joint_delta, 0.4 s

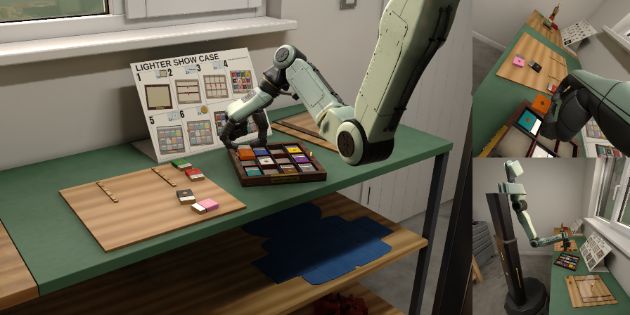R joints 60 13 101 37 -101 -69, 420 -345 86, 2 -3 -100, 94 33 1, 19, tips 22 29 130, 23 80 131, 8 54 76, -14 52 68. Torso joints 684. Base. Camera 339 965 629, 7 -91 -40, -100 -8 1

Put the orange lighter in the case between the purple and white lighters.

R625503481502516398485t501519492i503482492m500499501r500499501 B500500500
